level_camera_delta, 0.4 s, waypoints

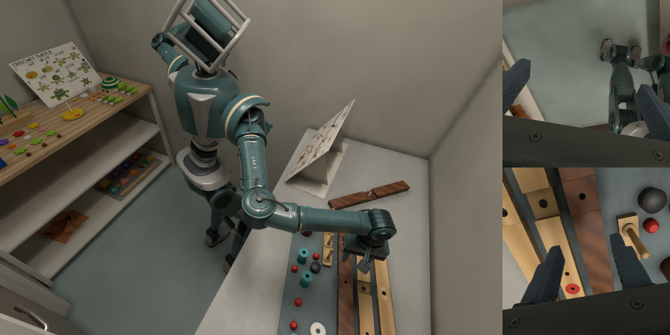R 314 740 329, 0 100 1, -97 0 24, 49. L -177 515 1283, 0 100 1, 60 1 -80, 110. Base. Camera 865, 0 71 70, 100 0 0

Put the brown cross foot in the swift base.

R500511501500500500504 L500500500 B500500500
